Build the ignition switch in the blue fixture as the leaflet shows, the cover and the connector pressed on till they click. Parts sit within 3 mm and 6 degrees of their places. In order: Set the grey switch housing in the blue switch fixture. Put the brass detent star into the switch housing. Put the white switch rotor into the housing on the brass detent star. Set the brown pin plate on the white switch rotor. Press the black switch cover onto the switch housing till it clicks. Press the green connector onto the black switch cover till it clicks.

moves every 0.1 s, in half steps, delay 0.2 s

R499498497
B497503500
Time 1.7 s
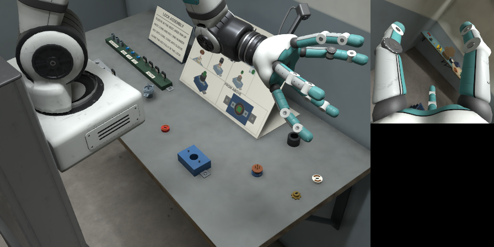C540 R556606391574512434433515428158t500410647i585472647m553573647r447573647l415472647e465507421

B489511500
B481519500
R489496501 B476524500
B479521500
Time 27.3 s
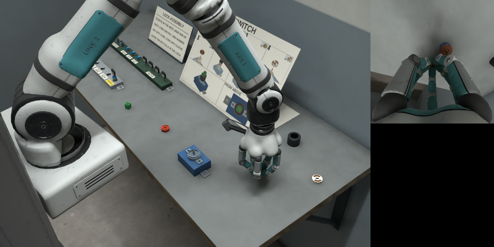C540 R535708442501600500600499502012t500487646i513496646m508511647r491512647l486495647e480561428

R445486526500538500500
R445486526501538503500
R446486524501540503500
R445486526500540500500
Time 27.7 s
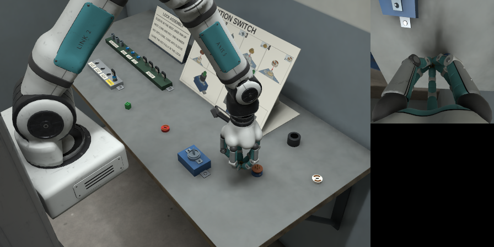C540 R524705447500600500596500473012t500487646i513496646m508511647r491512647l486495647e473556430

R445486526500540500500
R445488526500540500500
R445488526500540500500
R442488527502538501500
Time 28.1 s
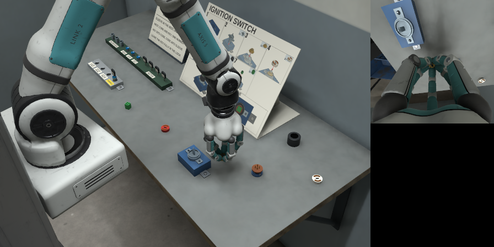C540 R512702453500600500584500446012t500487646i513496646m508511647r491512647l486495647e466552433

R435488529502534501500
R433488530500528500500
R446494524500516500500
R463502515
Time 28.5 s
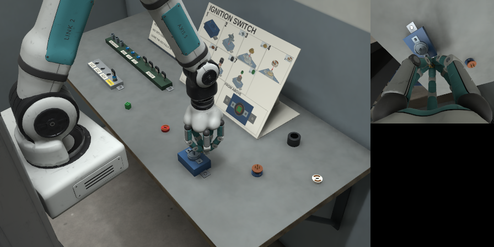C540 R499700460500600500567500425012t500487646i513496646m508511647r491512647l486495647e458548435

R483502507502502501500
hold
hold
hold
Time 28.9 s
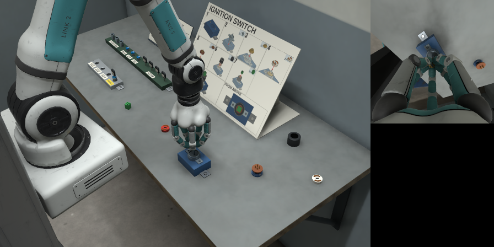C540 R492700463501600500563500422012t500487646i513496646m508511647r491512647l486495647e454547437

hold
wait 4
R501500496
hold
hold
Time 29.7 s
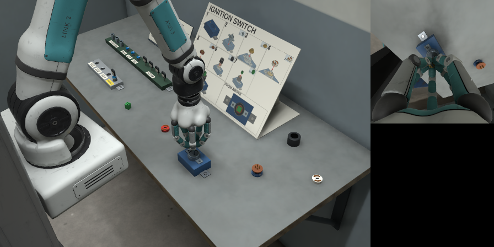C540 R492700463500600500563500422012t500487646i513496646m508511647r491512647l486495647e454547437

hold
R501502498
R503506499500502500500
R503510499
R501510498
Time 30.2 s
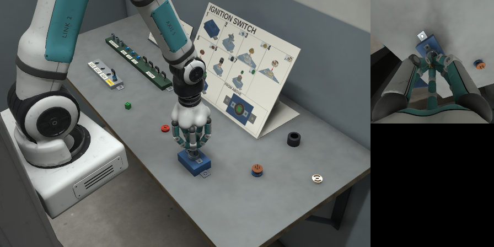C540 R493701463500600500562500422012t500487646i513496646m508511647r491512647l486495647e455547437

R499514497
R499516497
R501516498
R501516498
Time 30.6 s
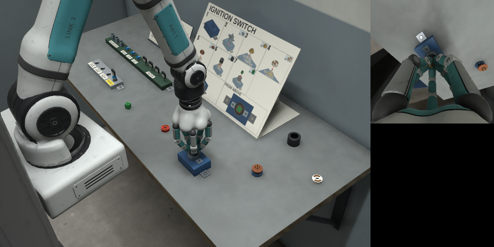C540 R493704463500600500562500422012t500487646i513496646m508511647r491512647l486495647e457548438

R501514498
R499512497
hold
hold
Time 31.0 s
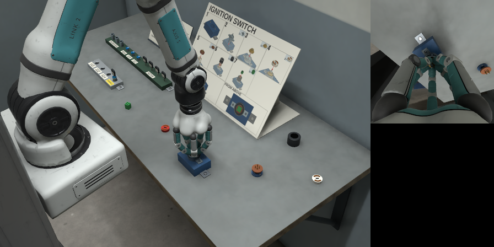C540 R493707463500600500562500422012t500487646i513496646m508511647r491512647l486495647e460551440

hold
Rt500506496i491503494m494491493r506491493l510504493
R501500498t500494499i504499498m502502497r499502497l498500497
Rt500481500i517494500m510515499r490514499l484495499
Rt500477501i522493502m513519501r487518501l480494501
Ri519494502m512517502r488516502l481494502
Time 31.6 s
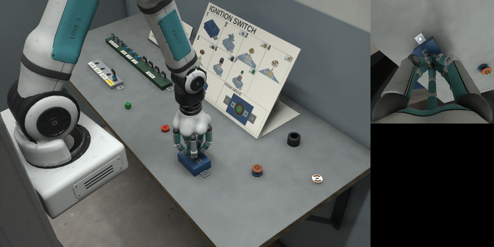C540 R493708463500600500562500422013t500486646i514496645m508511646r491512646l485495646e461551441

Ri510497501r494509501l490497501
R499496497
R499494497m501501500
R501480496
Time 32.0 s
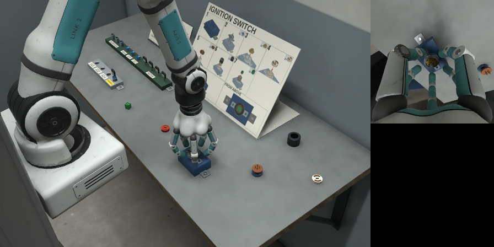C540 R493708463500600500562500422056t500463647i534489647m521529647r479529647l466489647e461551441

R510466495503498499500
R543464485505496491500
R578474476508492484500
R598486472510486476500
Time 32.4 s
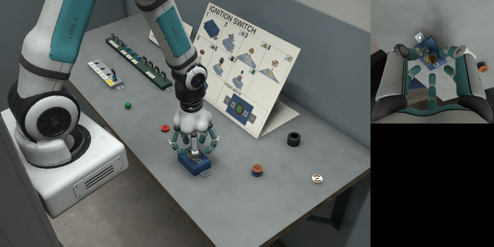C540 R494704462501600501562500422058t500463647i535489647m522530647r478530647l465489647e458549438

R603498469508480469500
R603504469505478466500
R603506471503478467500
R604508472498478476500
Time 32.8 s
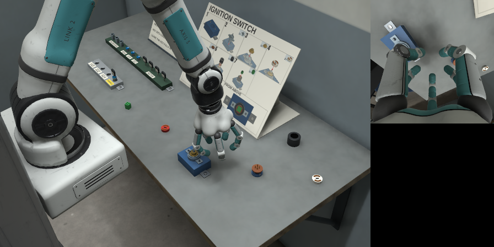C540 R514701457517598508569494428058t500463647i535489647m522530647r478530647l465489647e461549432

R610510469492478485500
R612510468487478500500
R610510469485478514500
R604510472487480521500
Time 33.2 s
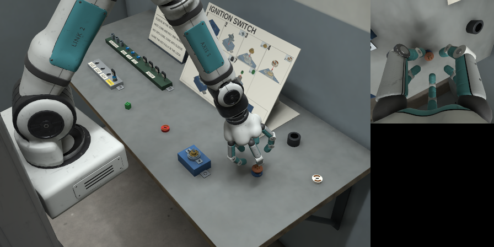C540 R537702452532594510578480440058t500463647i535489647m522530647r478530647l465489647e471554430

R597512474487482525500
R591512476489482526500
R585514480490486524500
R573518483494490519500
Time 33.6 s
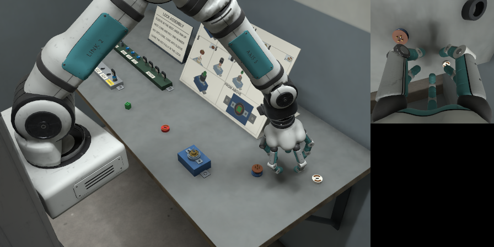C540 R559705446517599505588487455058t500463647i535489647m522530647r478530647l465489647e485566428

R560522484497494514500
R537526489
R516526495499500502500
R503514499
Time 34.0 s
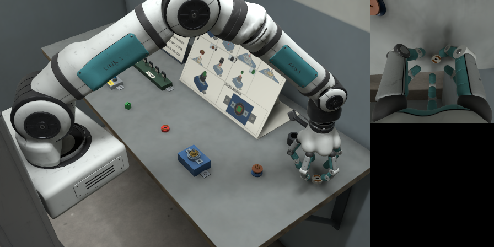C540 R575710442501600500593500463058t500463647i535489647m522530647r478530647l465489647e497582427

hold
R497498501
hold
hold
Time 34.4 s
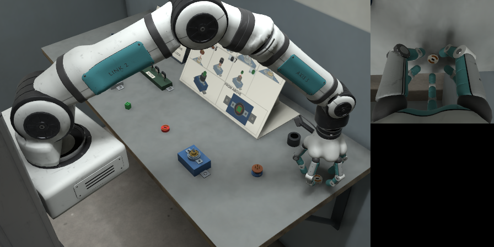C540 R577714441500600500593500463058t500463647i535489647m522530647r478530647l465489647e499587427

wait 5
R497496501
hold
hold
hold
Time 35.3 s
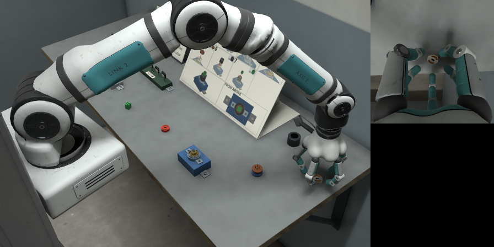C540 R577714442500600500593500463058t500463647i535489647m522530647r478530647l465489647e499587427

R498508499t500504500i496501500m498497500r502497500l503501500
R497516501t500508500i493502500m496494500r504494500l507502500
R497520501t500511500i490503500m494492500r506492500l510503500
R499518502t500511500i489504500m493490500r507491500l511504500
R498512499t500511500i488504500m493490500r507490500l511504500
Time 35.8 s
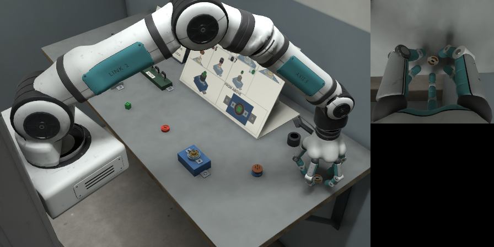C540 R577716442500600500593500463049t500468647i531490647m519527647r481527647l469490647e500589428

R498506499t500506500i492503500m493491500r507490500l511504500
R498502499t500506499i494502499m496495499r503495499l506502499
Rt500502499l502500499
Rt500505497i493502496m496495496r504495496l505502496
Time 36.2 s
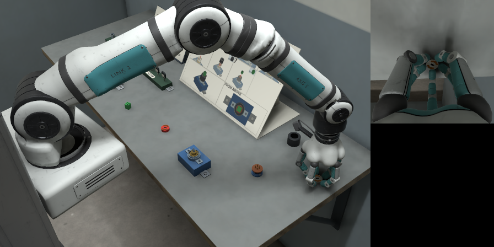C540 R577719442500600500593500463026t500479647i520494647m513517647r488517647l480494647e501590428

Rt500508496i489503494m493491494r507491494l510503494
Rt500509495i487504493m492489493r508489493l512504493
Ri488504494m493490494
R496496499r507490494
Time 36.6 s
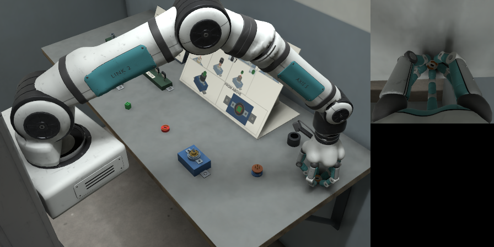C540 R577719442500600500593500463023t500481646i518494646m511516647r488516646l481494646e501590428

R494484500l511504495
R484472503
R454466512500506500500
R424466519500514500500
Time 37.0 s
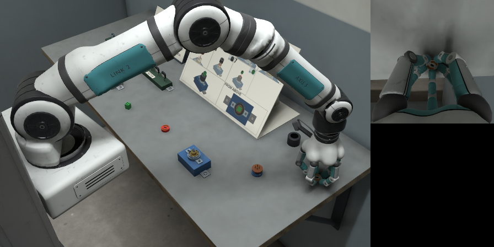C540 R577717442500600500593500463023t500481646i518494646m511516646r488516646l481494646e500589428

R406468523500522500500
R401472524500530500500
R399476523500536500500
R399476523499536502500
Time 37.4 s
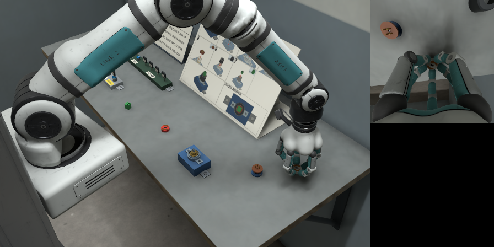C540 R558710447500600500586500449023t500481646i518494646m511516646r488516646l481494646e490573430

R399476523499536502500
R401478524500536500500
R401480524500536500500
R402478522501536503500
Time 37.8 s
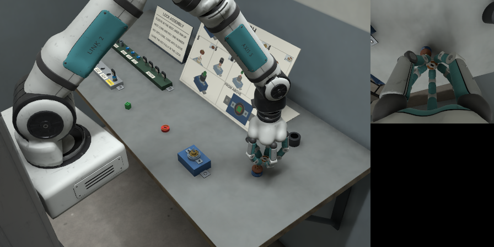C540 R537705452501600500569499428023t500481646i518494646m511516646r488516646l481494646e478561433

R402478522501538503500
R399480523500538500500
R399484523500534500500
R400486521501532503500
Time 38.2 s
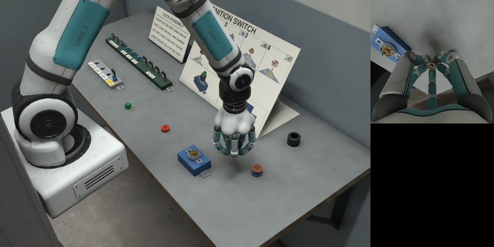C540 R518702456500600500550500413023t500481646i518494646m511516646r488516646l481494646e469554434

R411492521501524503500
R425498517500514500500
R448506510500506500500
R471512505
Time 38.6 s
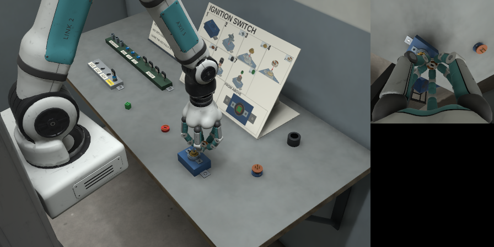C540 R496700462501600500530499405023t500481646i518494646m511516646r488516646l481494646e456547436

R489510501
hold
hold
hold
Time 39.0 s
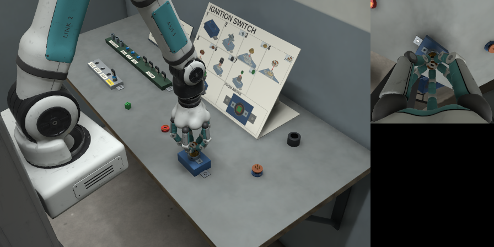C540 R493702462500600500530499404023t500481646i518494646m511516646r488516646l481494646e455547437

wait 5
R501500498
hold
hold
hold
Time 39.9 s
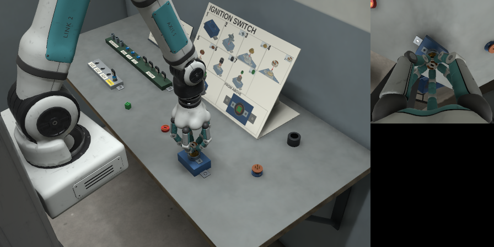C540 R493702462500600500530500405023t500481646i518494646m511516646r488516646l481494646e456547437

R501502498500502500500
R501504498499502502500t500507497m493490493l511505494
R501508498
R501510498
R501510498
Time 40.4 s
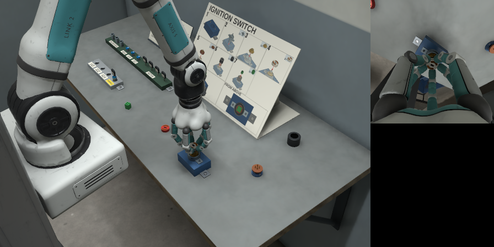C540 R493703462499600499529500404023t500481646i518494646m511515646r488516646l481494646e457548438

R501512498
R499512497
R499510497
hold
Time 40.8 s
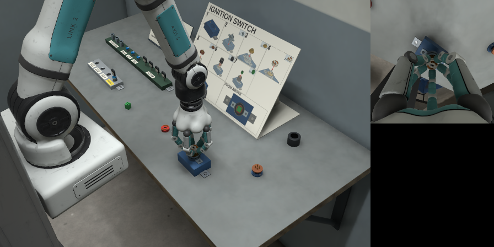C540 R493705462499600499529500404023t500481646i518494646m511515646r488516646l481494646e459550440

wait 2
Rt500504498i494502497m496495497r504495497l506502497
R501500498t500499500i499500500m500499500r500499500l501500500
Ri501500500m500501500r500501500l499500500
Rt500499500m500501500r500501500
Rt500499500i501500500m501501500r500501500l499500500
Ri501500500r499501500
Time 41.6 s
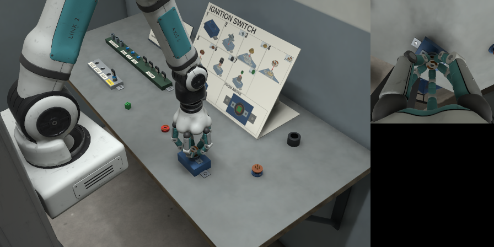C540 R493706462499600499529500404026t500479647i519494647m512517646r488517647l480494647e460550440

R499498497t500495500i505498500m503504500r497504500l495499500
R499494497t500492500i509497500m505507500r495506500l491497500
R501480498t500489500i511496500m507509500r493508500l489496500
R505468497501500496500t500489500i512496500m507510500r493509500l489496500
R529464489507500485500t500489500i512496500m507510500r493510500l489496500
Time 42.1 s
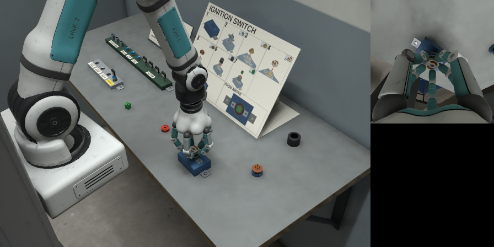C540 R493705462499600499529500404038t500473647i525492647m516521646r484522647l474492647e458549439

R558470479515500475500t500492500
R574484474517500470500t500495500
R580498474515500469500
R589506473506500481500m501501500r499501500
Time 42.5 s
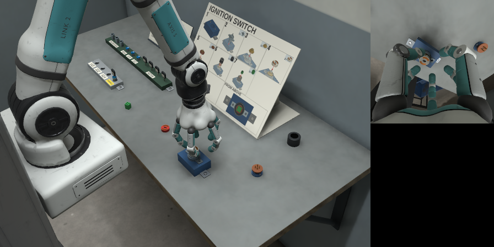C540 R500699461509599505529502404061t500461647i537488647m523531646r477531647l463488647e455546434

R598512472497500495500
R599516474489500513500
R591518476487500527500
R577522479488500530500
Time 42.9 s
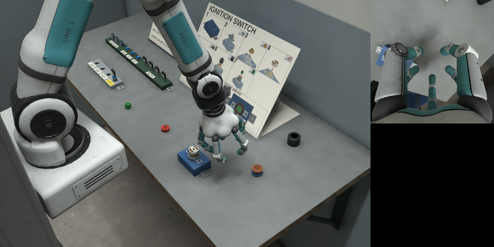C540 R519700456522597510529503404065t500459647i539487647m524533646r476533647l461487647e462549431

R560528484490500524500
R533530490493500515500
R512526496
R501514498
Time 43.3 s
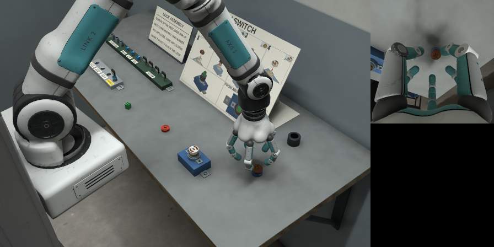C540 R537706451501600501529500404066t500459647i539487647m524533646r476533647l461487647e480562433

R498504499
R498500499500500500500
hold
hold
